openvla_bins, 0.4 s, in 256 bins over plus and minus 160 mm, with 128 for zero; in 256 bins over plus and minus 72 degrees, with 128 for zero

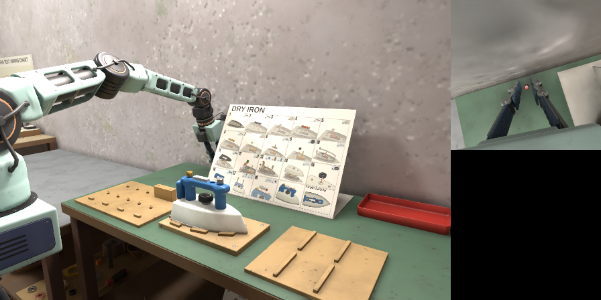R -26 56 1228, 24 85 47, 78 13 -61, 26. Base. Camera 1204, -2 -97 -23

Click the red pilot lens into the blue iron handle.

128 128 128 128 128 128 0 128 128 128
